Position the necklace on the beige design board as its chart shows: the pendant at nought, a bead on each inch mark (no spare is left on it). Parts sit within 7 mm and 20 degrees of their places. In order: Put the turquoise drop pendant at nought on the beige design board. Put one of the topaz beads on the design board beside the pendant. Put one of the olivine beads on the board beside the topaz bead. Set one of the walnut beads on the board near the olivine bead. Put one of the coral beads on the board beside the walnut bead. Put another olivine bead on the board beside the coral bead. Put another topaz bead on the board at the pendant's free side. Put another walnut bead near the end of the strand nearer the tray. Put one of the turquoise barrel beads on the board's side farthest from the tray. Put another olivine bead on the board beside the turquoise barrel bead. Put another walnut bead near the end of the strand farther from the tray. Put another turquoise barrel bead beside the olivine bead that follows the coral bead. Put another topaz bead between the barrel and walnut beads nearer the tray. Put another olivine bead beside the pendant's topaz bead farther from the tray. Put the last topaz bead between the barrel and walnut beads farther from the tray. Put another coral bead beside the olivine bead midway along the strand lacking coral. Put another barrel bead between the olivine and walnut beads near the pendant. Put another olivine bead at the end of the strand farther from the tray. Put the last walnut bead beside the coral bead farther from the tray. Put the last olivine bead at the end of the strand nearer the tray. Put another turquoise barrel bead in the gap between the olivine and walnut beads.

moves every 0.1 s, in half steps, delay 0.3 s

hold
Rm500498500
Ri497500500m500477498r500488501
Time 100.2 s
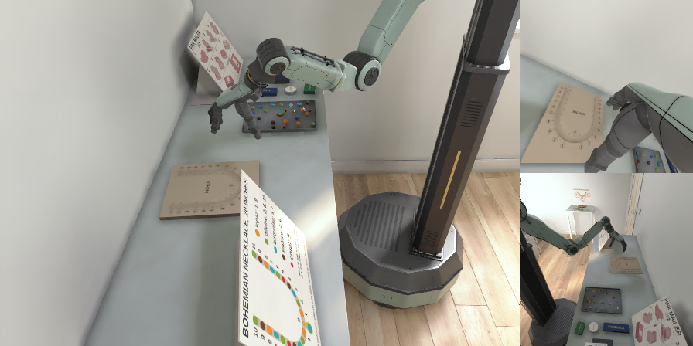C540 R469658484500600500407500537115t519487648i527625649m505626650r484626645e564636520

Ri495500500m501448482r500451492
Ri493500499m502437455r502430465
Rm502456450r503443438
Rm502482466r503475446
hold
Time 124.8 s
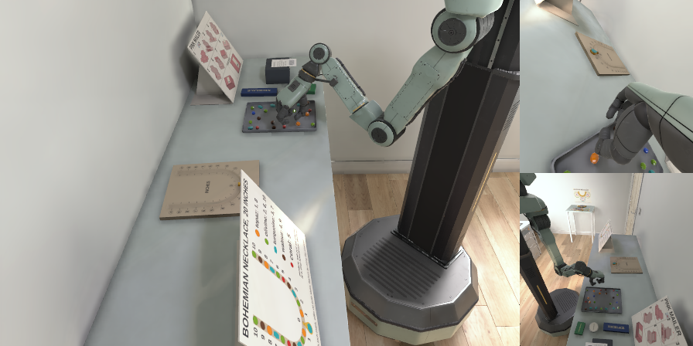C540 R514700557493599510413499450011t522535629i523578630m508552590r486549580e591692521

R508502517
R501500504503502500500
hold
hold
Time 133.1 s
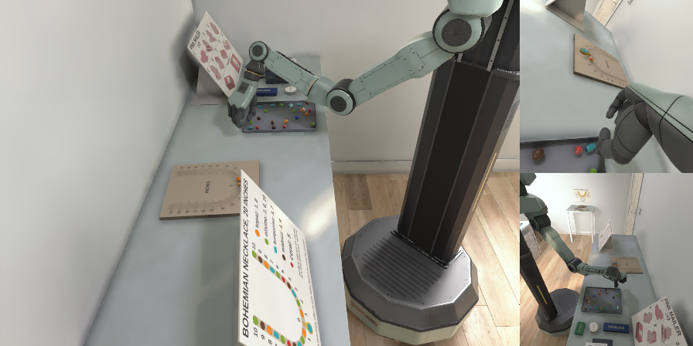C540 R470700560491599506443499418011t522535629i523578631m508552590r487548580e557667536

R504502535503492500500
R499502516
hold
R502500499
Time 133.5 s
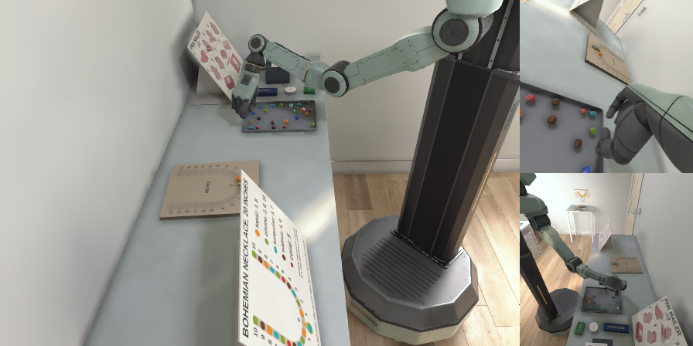C540 R471701575488599505454499411011t522535629i523578631m508552590r487548580e554656548

hold
hold
hold
R503518498
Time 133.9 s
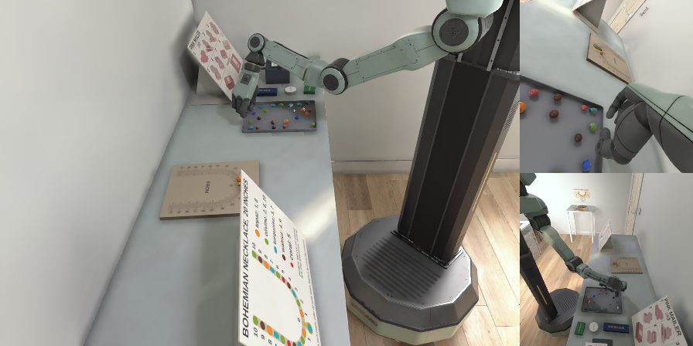C540 R471701576488599506455500411011t522535629i523578631m508552590r487548580e553654549

R508536497
R508542497
R502536499500500503500t500501500i500498500
R502526499t500504500i500495500
R500516500
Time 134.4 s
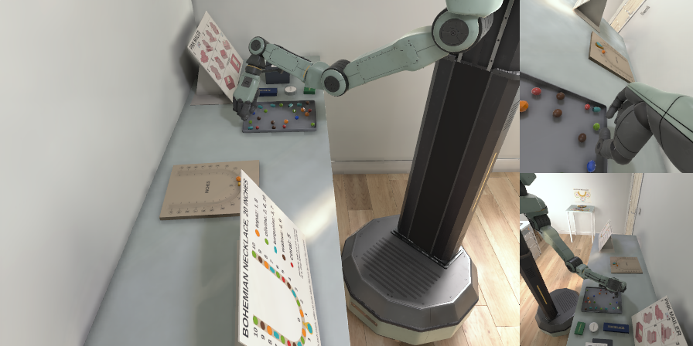C540 R472706576488599506455500411011t522535629i523578631m508552590r487548580e554656548

R500506500i501495500
Rt501502500i501495500
Rt500502500i500495500
Rt500502500i500495500
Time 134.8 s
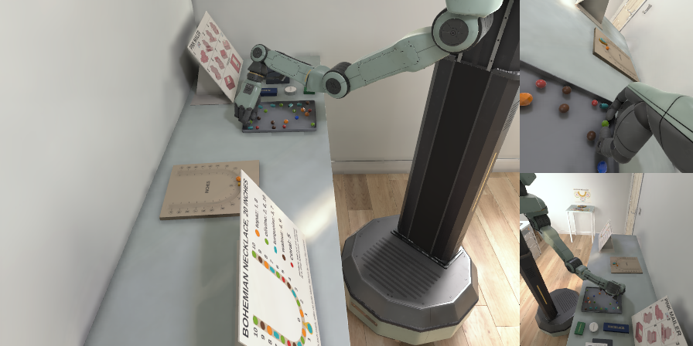C540 R472712576487599506455500411006t522538629i524574631m508552590r487548580e555657548

R500500500t500503500i501495500
Rt500500499i500499499
Rt500502498i500498498m500500497r500500497
Rm500499496r500500496
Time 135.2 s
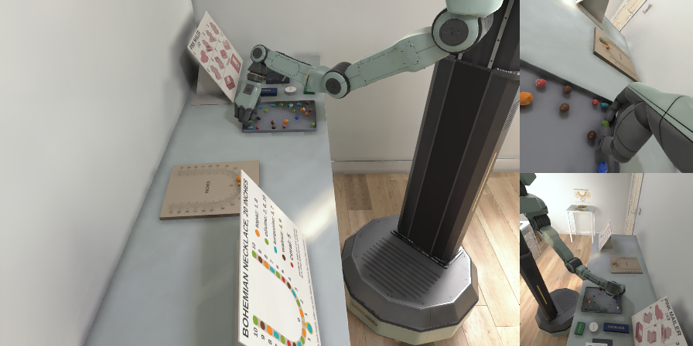C540 R472712576487599506455500411001t522540629i524569631m508552590r487548580e555657548

Rt501504499i501497499
R500490500t501504499m500500496r500500497
R500480497m500500496r500500497
R499468488r500501497
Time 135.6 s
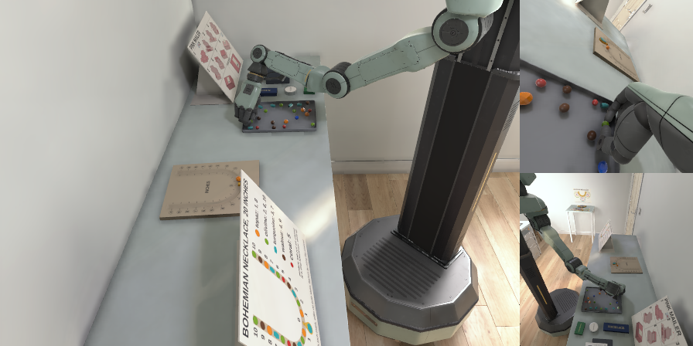C540 R472712576487599506455500411001t522540629i524568630m508552587r487549577e555657548

R497464472i500496498m500501497
R493468448499500496500r500501498
R488476424
R485482411498500497500
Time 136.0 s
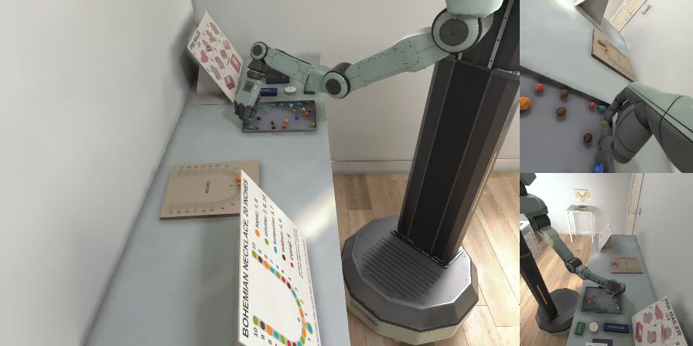C540 R472708575487599506455500411000t522540629i525568631m508552582r487549573e555658547

R485486404496500495500
R486490402496500495500
R486494402496500495500
R486496402496500495500
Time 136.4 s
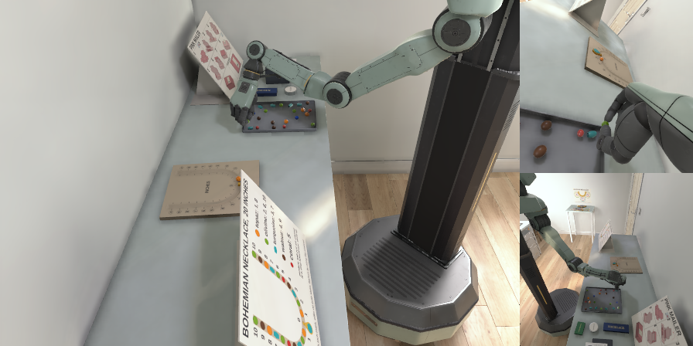C540 R470702559489599506455500411001t522540629i524568631m508553580r487550571e555663539

R485498404496500495500
R484500402496500495500
R485502401496498495500
R486504402
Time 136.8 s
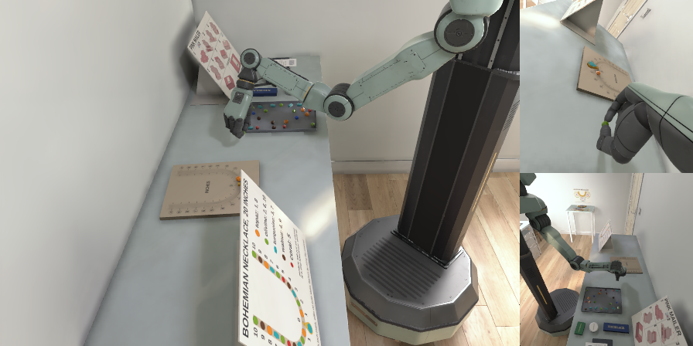C540 R467700537493600504454500411001t522540629i524568631m508553580r487550571e553668528

R486506405498500497500
R487510410496500495500
R487516417
R491524434499500498500
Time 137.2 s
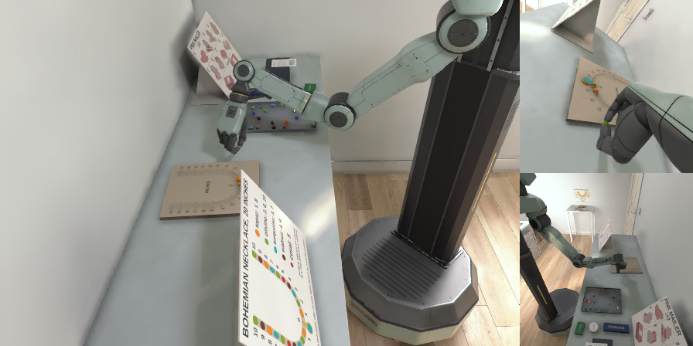C540 R463701515497600502455500411001t522540629i524568631m508553580r487550571e552670518

R493530455
R499530478497500500500
R501526494t500503499i500497499
R500518500t500501500i500499500
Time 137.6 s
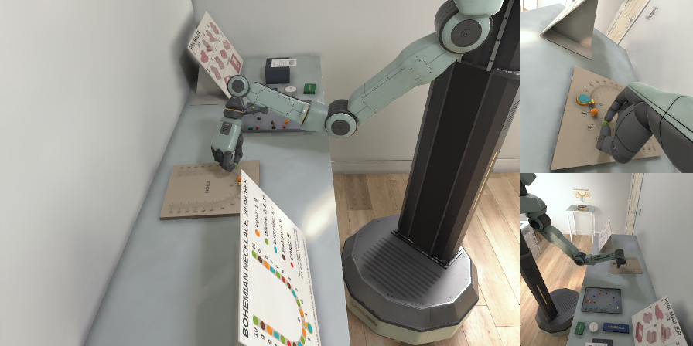C540 R461704497500600501455501411001t522540629i524568631m508553580r487550571e551671510

R500510500t500499500i500501500
hold
Rt500499500i500501500
Rt500498500i500502500
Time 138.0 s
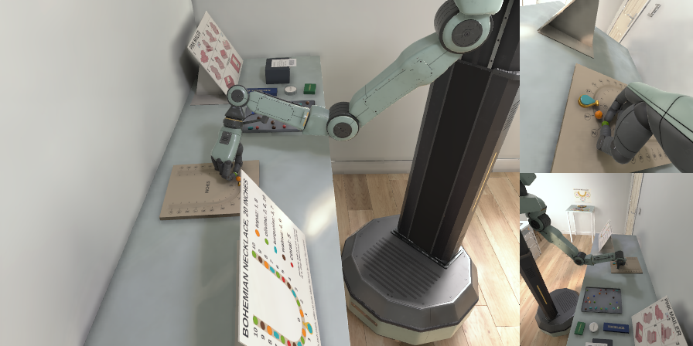C540 R460710494500600500455500411001t522540629i524568631m508553580r487550571e552672508

Rt500496500i499503500
Rt500494500i499508499m500500503r500499503
R500500500i499508500m500499506r500499505
Rt500499500m500500507r500499506
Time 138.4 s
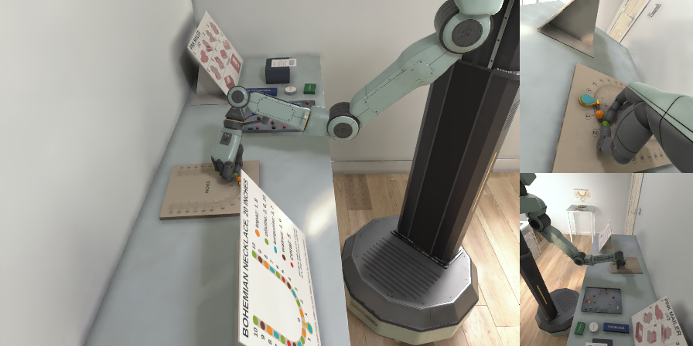C540 R460711494500600500455500411004t522538629i524570631m508553580r487550571e552673508

R500498500i500502500m500500505r500500505
R500490500m500500503r500500503
R501478502r500500502
R505466514500502500500
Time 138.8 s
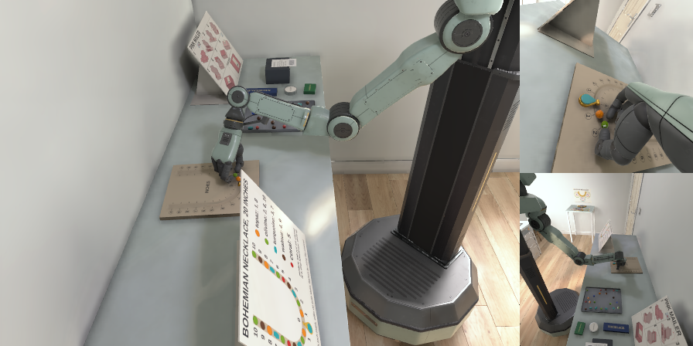C540 R460711494500600500455500411012t522534629i523578631m508552586r487549576e552673508

R512460529500506500500
R523466553500508500500
R531476577500512500500
R537484592500514500500
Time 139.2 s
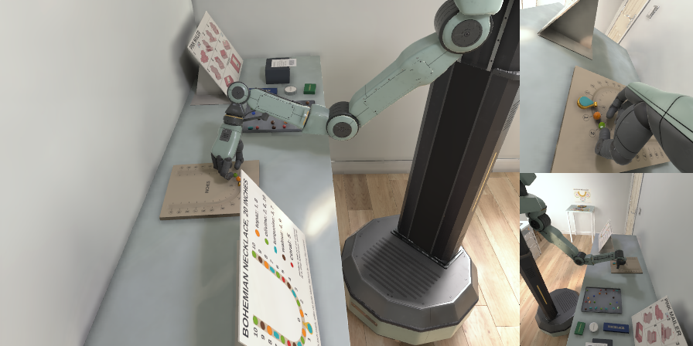C540 R461706495500600500454500411012t522534629i523578631m508552589r487549580e551672509

R542490599499514498500m500500501
R540494600500516497500
R540498600502516499500
R542500599502516499500
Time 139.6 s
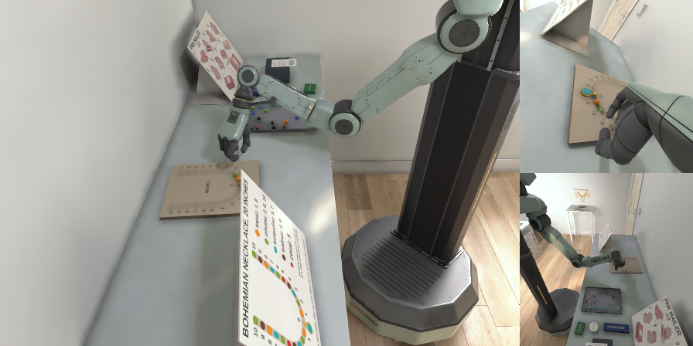C540 R467700511499600500447499415012t522534629i523578631m508552589r487549580e556675516

R540500600500516497500
R540502600500514497500
R540504600502514499500
R539504598500516500500
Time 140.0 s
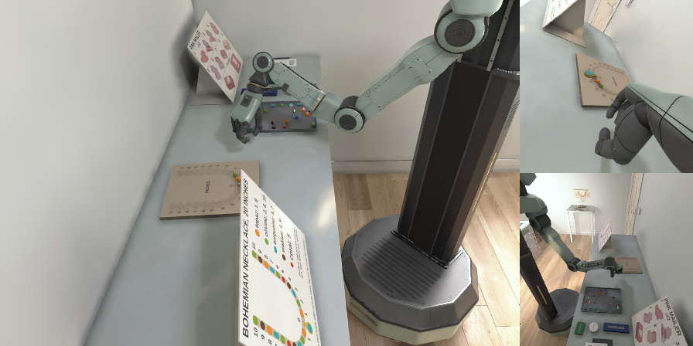C540 R477699534499600500437499423012t522534629i523578631m508552590r487549580e562677525

R538504597500516500500
R535506586503514500500
R529506571502510499500
R520506550502508499500
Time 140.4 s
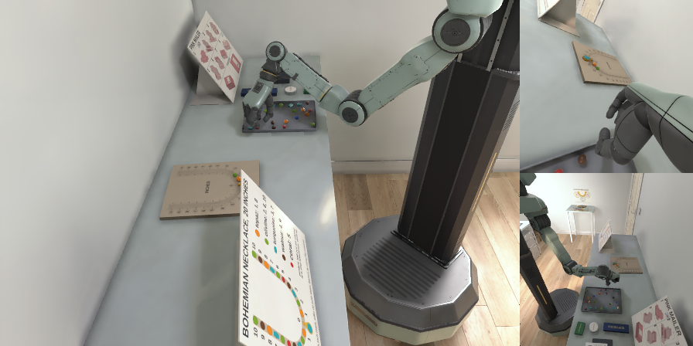C540 R486700556500600499428499431012t522534629i523578631m508552590r487549580e568676534

R514504532502506499500
R508502514
R502500503
hold
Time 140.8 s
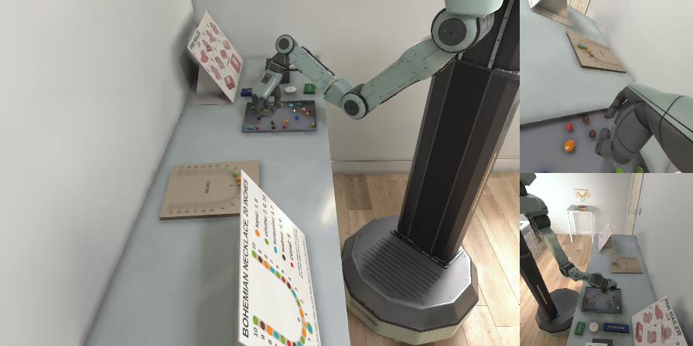C540 R492701572500600499422499437012t522534629i523578631m508552590r487549580e571675541

hold
hold
R505518494
R508536487
R507540490
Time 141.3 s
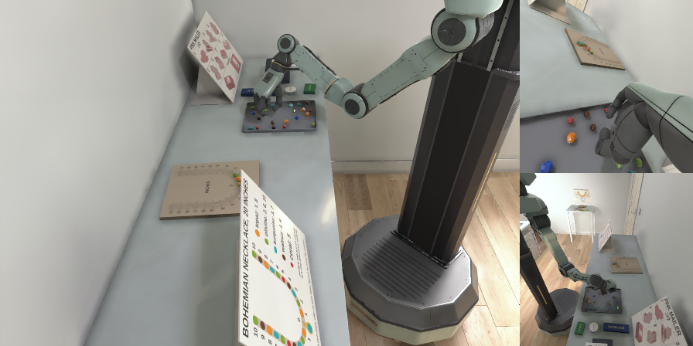C540 R493702574500600500421500438012t522534629i523578631m508552590r487549580e572675541

R502534496501500502500t500502500i500498500
R502528499t500505499i500495500
R500518500
R500506500t500503500i501495500
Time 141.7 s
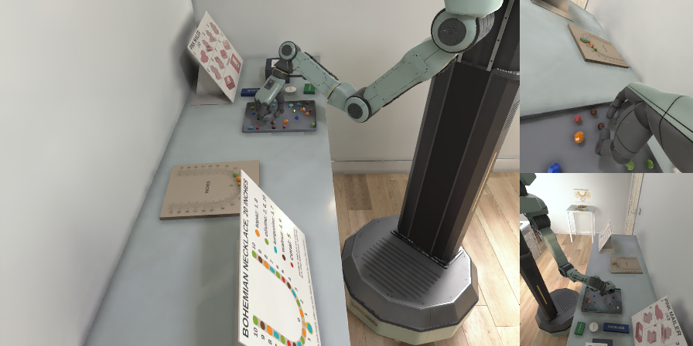C540 R495709572500600500421500438012t522534629i523578631m508552590r487549580e574677539

Ri501495500
Rt500501500i501495500
Rt500502500i500495500
Rt500503500i499500500
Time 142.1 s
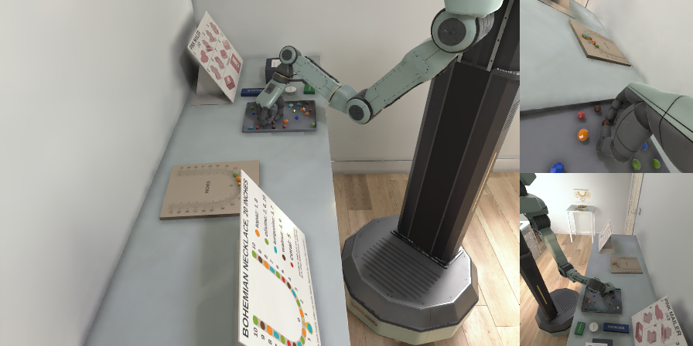C540 R495712572500600500421500438004t522539629i524572631m508552590r487549580e575679538

Rt500501499i500499499m500500499r500500499
Rt501501498i501498498m500500496r500500497
Rt500500499r500500496
Rt500502499i500497499m500500496
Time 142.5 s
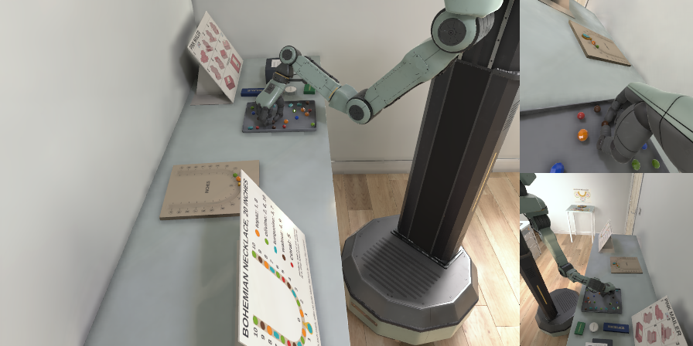C540 R495712572500600500421500438001t522541629i524569631m508552590r487549580e575679538

R500490500m500500497r500501497
R499480498i500498500m500500497
R494470489r500501498
R486464475
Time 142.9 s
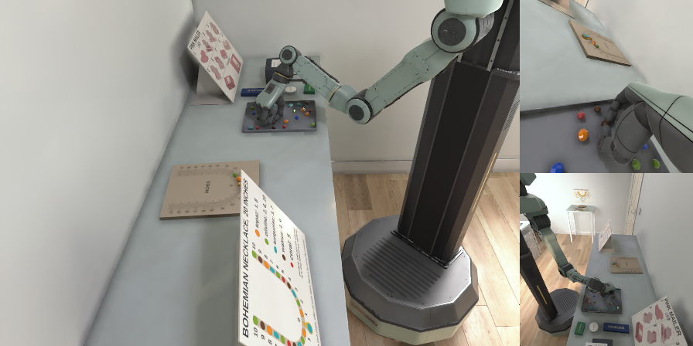C540 R495711572500600500421500438001t522540628i524568630m508552585r487549575e575678538

R471466455
R461476435
R453482421
R449486416
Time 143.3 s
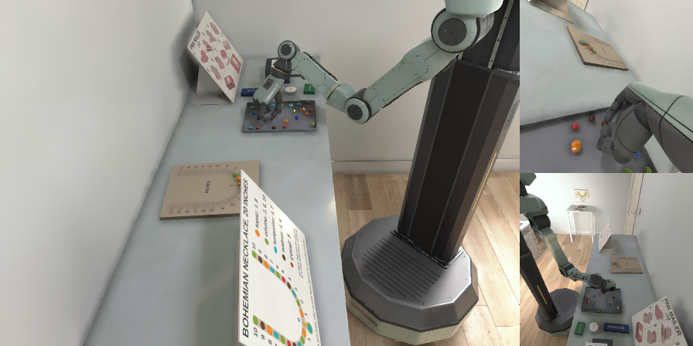C540 R492705569499600501421500438001t522540628i524568631m508552583r487550573e573678538

R447490417
R447494417
R449496416
R449496416
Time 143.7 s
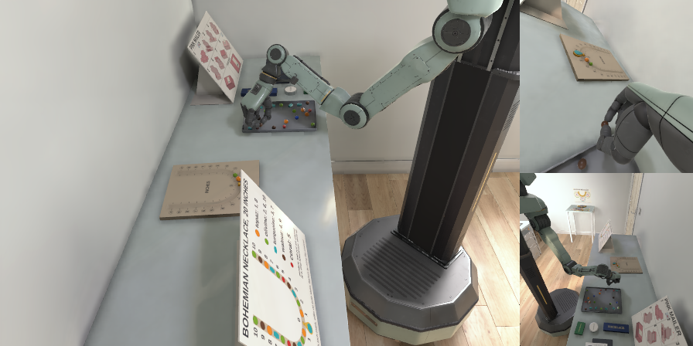C540 R481701551500600501421500438001t522540628i524568631m508552583r487550573e568678531

R449498416
R449502416
R448504414
R447506417t500503499i500497498m500501499
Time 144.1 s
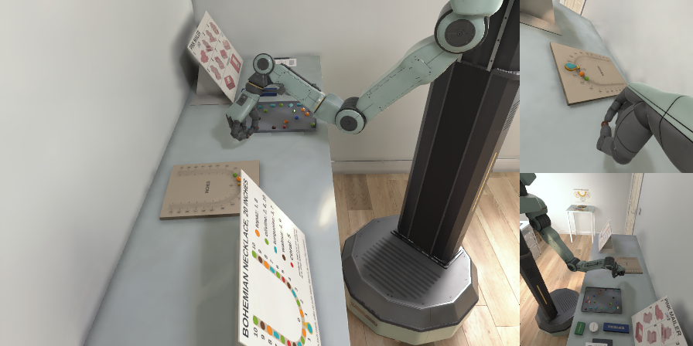C540 R469700532500600501421501438001t522540628i524568631m508552583r487550573e562677523

R451510419m500501498r500500499
R456514428r500500498
R465522444i501497499
R477530462m500500499
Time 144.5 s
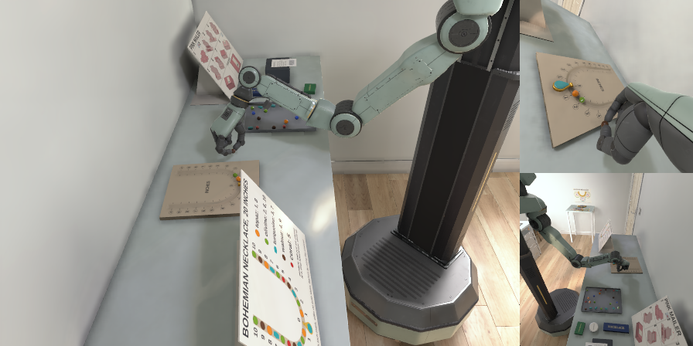C540 R458701513501600501421501438001t522540628i524568631m508553582r487550573e556675515

R490532483
R498526497
R500518500t500501500i500499500
R502510499t500499500i500501500m500500501
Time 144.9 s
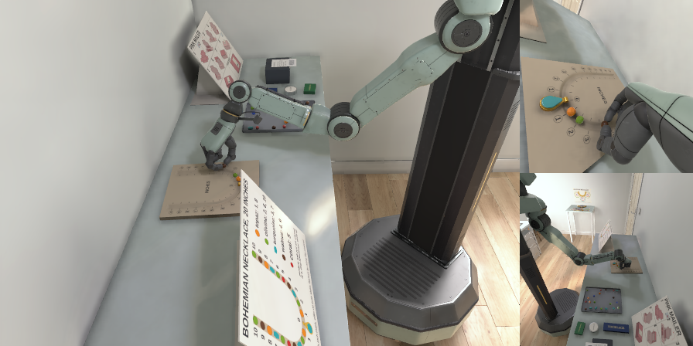C540 R451707502500600501421501438002t522540629i525568631m508553580r487550571e552673509

R502506499
Rt500499500i500502500
Rt500498500
Rt500496500i499503500
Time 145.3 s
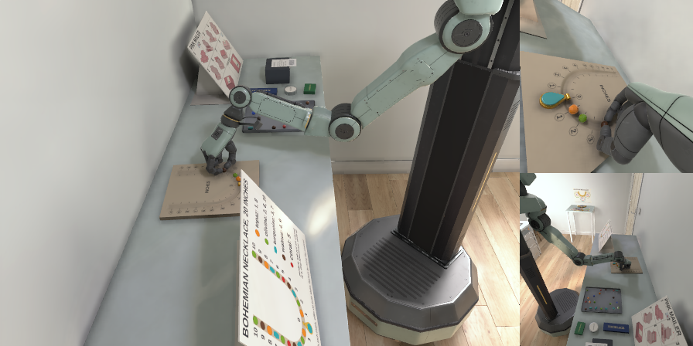C540 R451710502500600500421500438002t522539629i525569631m508553581r487550571e553674508

Rt500494500i498508500m500500502r500499503
Rm500499505r500499505
Rt500499500m500499506r500499506
R500498500t500502500i500498500m500500506r500500506
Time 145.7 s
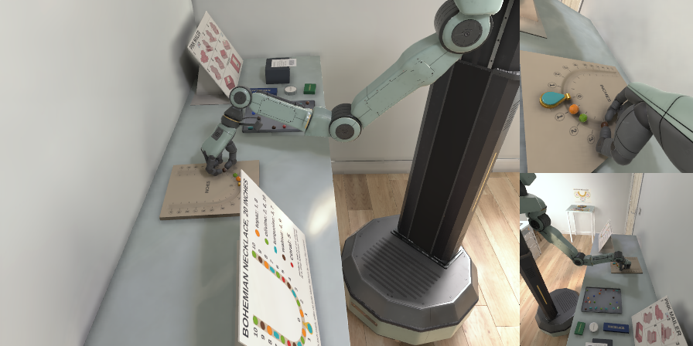C540 R451710502500600500421500438007t522536629i524572631m508553581r487550571e553674508

R500490500t500505500
R501478502t501502500i501497499m500500501r500500501
R508466511500504500500t501502499i501497498m500500497r500500496
R521460524500510500500t500501500i500500499m499500501r500499500
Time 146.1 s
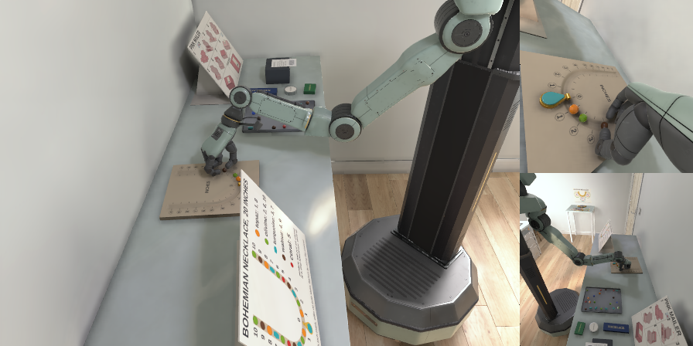C540 R451710502500600500421500438010t522535629i523576631m508552588r487549579e553674508

R539468545500518500500t500499500i500499500m499500501r500500501
R555476563500526500500t500501500i500498500m500500499r500500499
R565484573499532498500t500499500i500501501m500500501r500500501
R570490580500534497500t500501501
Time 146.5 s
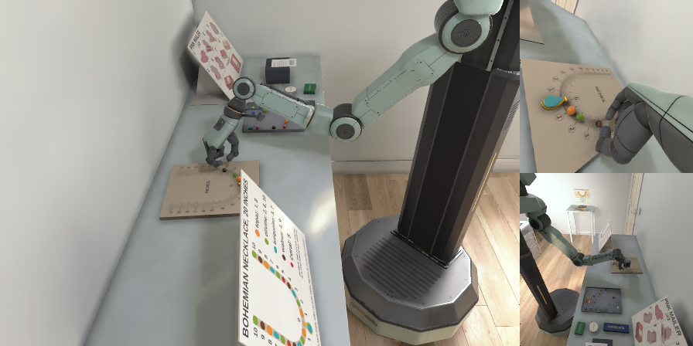C540 R454703506499600500418499443006t522538628i524574630m508552588r487548578e554675509

R570496583500534497500
R570498583500534497500t500501500
R570500583500534497500
R572502581500536497500
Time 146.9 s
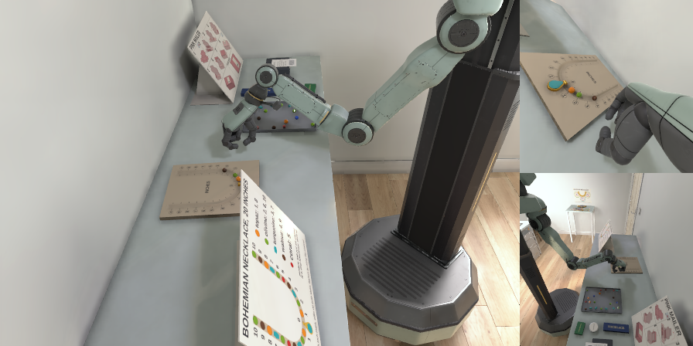C540 R469699522499600500407499465007t522537629i524575631m508552590r487548580e566682513

R573502583502536499500
R570504583502534499500
R570506583500534497500
R569508581500534497500
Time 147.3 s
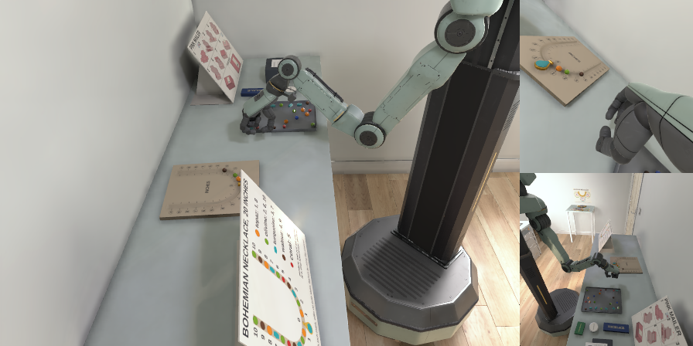C540 R484699540499600500400499491006t522538629i524575631m508552590r487548580e577688516

R561510571502530499500
R552508559502526499500
R538506544500518497500
R523504528502512499500
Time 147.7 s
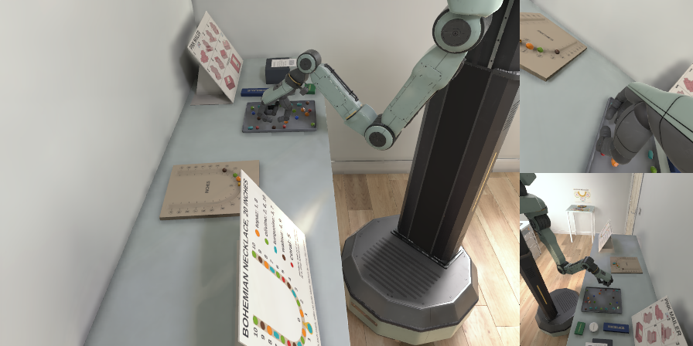C540 R501700560499600500402499519006t522538629i524575631m508552590r487548580e589692517

R510504513502506499500
R504502505
hold
hold
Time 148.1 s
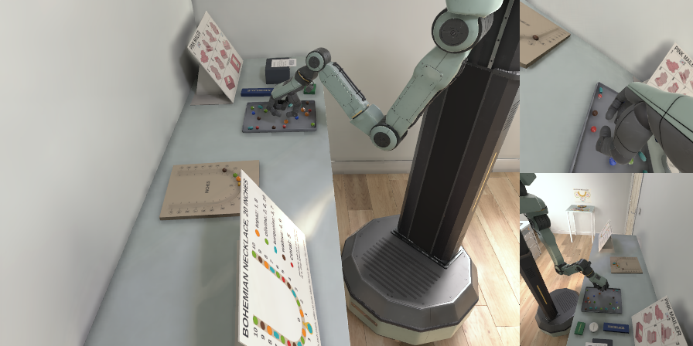C540 R507701566499600500404499529006t522538629i524575631m508552590r487548580e592693517

hold
R497518492
R496536485
R499542488
R499536496t500501500i500498500
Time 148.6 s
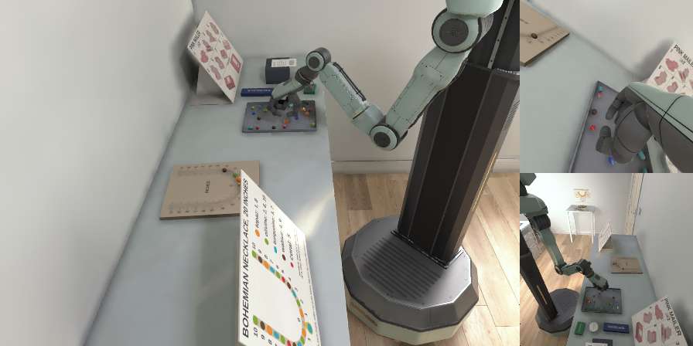C540 R507703566500600500404500529006t522538629i524575631m508552590r487548580e593693517

R499526498t500504500i500495500
R500516500i500495500
R500508500t500504500i501495500
Rt500503500i501495500
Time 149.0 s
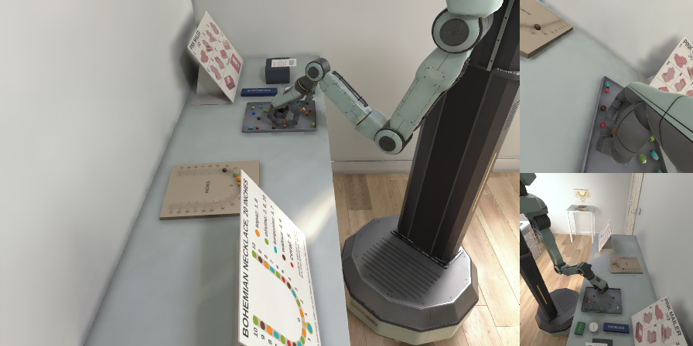C540 R507711565500600500404500529005t522539629i524574631m508552590r487548580e596694514

Rt500503500i501495500
Rt500500499i500498499m500500499r500500499
Rt500501498i500498498m500500496r500500497
Rr500500496
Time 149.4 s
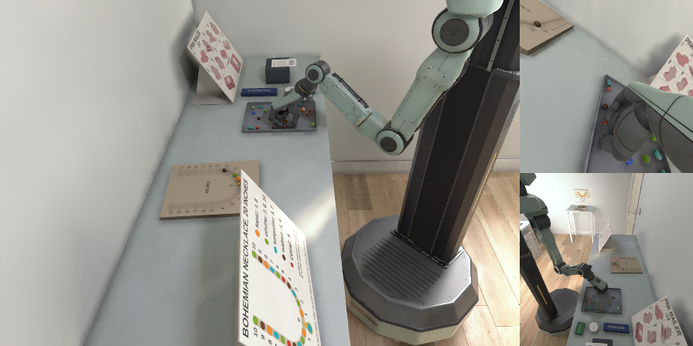C540 R506712565500600500404500529000t522542629i525569632m508552590r487548580e596695513

Rt500505498i500496498m500500496r500500496
Rm500500496r500500496
R500498500
R500490500t501504499m500500496r500501497
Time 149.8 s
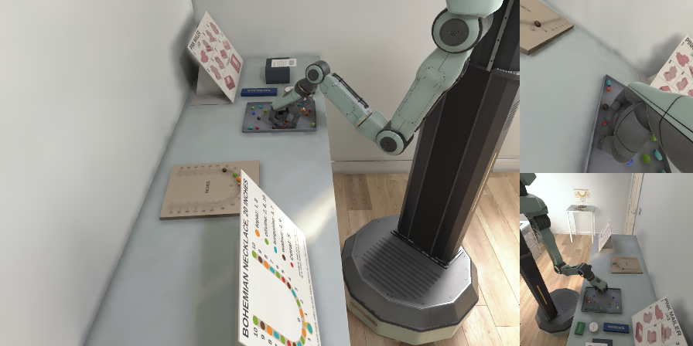C540 R506712565500600500404500529000t522541629i525568631m508552586r487548576e597695513

R499478498
R490468490500502500500
R479464478500506500500
R461468462499510498500
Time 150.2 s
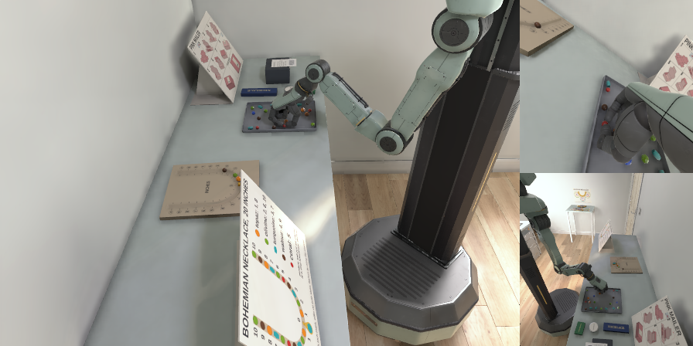C540 R506710565500600500404500529000t523542629i524568631m508553581r487549572e596695514

R444476442499514498500
R434482432500516500500
R429486429500516500500
R427488427501518502500
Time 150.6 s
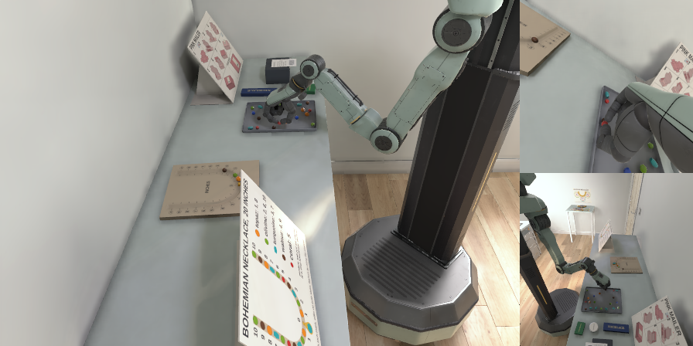C540 R500703558500600500406500535000t523542629i524568631m508553580r487549572e591693514

R429492426501518502500
R429494426500516500500
R429498429500516500500
R429500429500518503500
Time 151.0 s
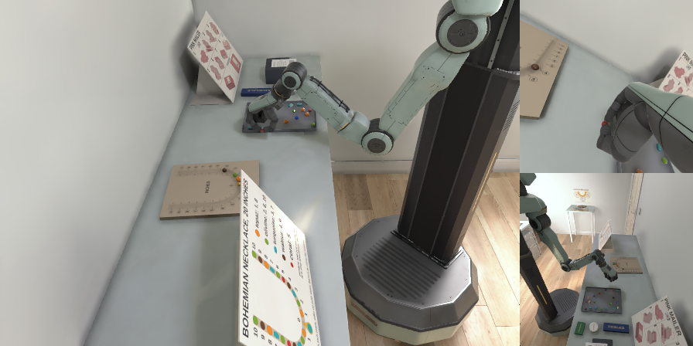C540 R484701542501600500412500547000t523542629i524568631m508553580r487549572e582691509

R429500426500518503500
R429502426500518500500
R429506429500518500500
R433510431501516502500
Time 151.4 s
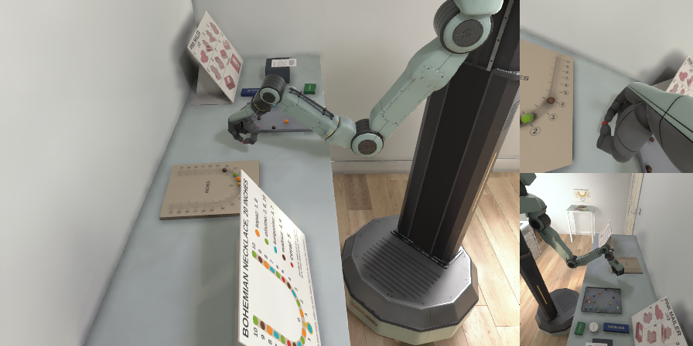C540 R468700526500600500419500559000t523542629i524568631m508553580r487549572e570686503

R439514436500514503500
R451522449500512503500
R466530465501508502500
R482530483
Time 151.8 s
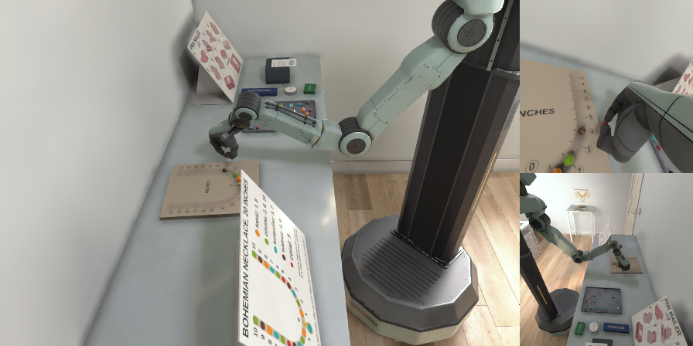C540 R452702510501600500428501569000t523542629i524568631m508553580r487549572e557678495

R496526498498500501500t500503498i501497499r500501500
R501520502498500501500t500501500i500499500
R501512502t500499500i500501500r500499500
Rr500499500
